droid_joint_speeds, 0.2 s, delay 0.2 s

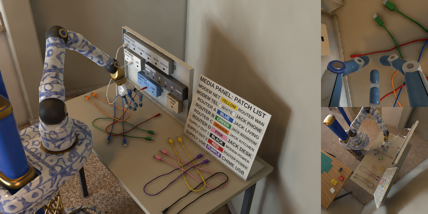R joints -47 50 -45 109 6 28 -113, 535 -19 889, 17 -47 -87, -49 72 -49, 23, tips 0 -20 147, 17 10 146, -16 10 146. Torso joints 571. Base. Camera -569 -1078 2030, 62 50 -60, 63 -78 0

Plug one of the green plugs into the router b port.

[-0.13, 0.55, -0.01, 0.13, 0.22, -0.36, 0.52, 0.84, 0.000, 0.000, 0.000, 0.000, 0.000, 0.000, 0.000, 0.000, 0.000, 0.000, 0.000, 0.000, 0.00]
